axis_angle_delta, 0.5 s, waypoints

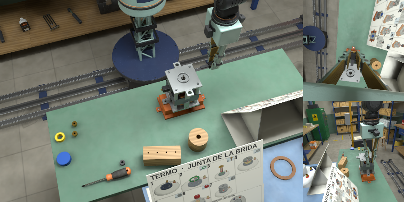R 806 81 254, -1 -1 -100, 100 0 -1, 21. Base. Camera 1534 -377 1286, -52 14 -85, 30 95 -3

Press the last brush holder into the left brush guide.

position: 0.0 0.1 -7.7; rotation: 0.74 -0.68 -0.02 0.8; gripper: 1.0
base: 0.0 0.0 0.0
